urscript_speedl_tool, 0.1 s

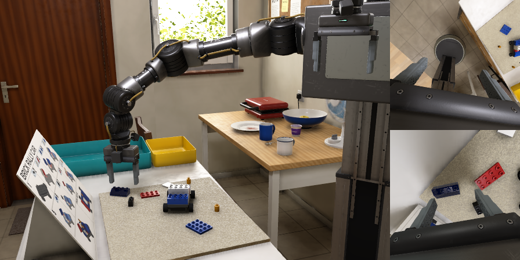R -260 493 1220, 1 100 0, 97 -1 -23, 80. L 347 95 906, 0 100 0, -82 0 57, 110. Base. Camera 560, -1 25 97, 100 3 0

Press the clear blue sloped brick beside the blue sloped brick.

speedl(in_tool([0.010, -0.044, 0.029, 0.00, 0.00, 0.00]), a=5) # right
rq_move(69) # right
speedl(in_tool([0.000, 0.000, 0.000, 0.00, 0.00, 0.00]), a=5) # left
rq_move(0) # left
set_base([0.000, 0.000, 0.00])
